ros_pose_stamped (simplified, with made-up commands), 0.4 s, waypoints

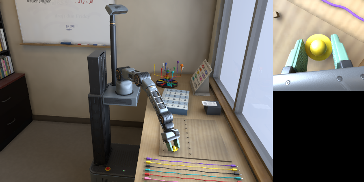R 469 -578 38, 32 -42 -85, -79 -62 1, 44. Base. Camera 371 -1690 896, -11 91 -40, 99 12 1
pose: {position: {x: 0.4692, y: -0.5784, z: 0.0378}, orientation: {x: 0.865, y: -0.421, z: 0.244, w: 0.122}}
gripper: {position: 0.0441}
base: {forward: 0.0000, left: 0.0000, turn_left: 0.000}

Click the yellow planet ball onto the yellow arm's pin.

pose: {position: {x: 0.4643, y: -0.5566, z: 0.0704}, orientation: {x: 0.865, y: -0.422, z: 0.243, w: 0.122}}
gripper: {position: 0.0341}
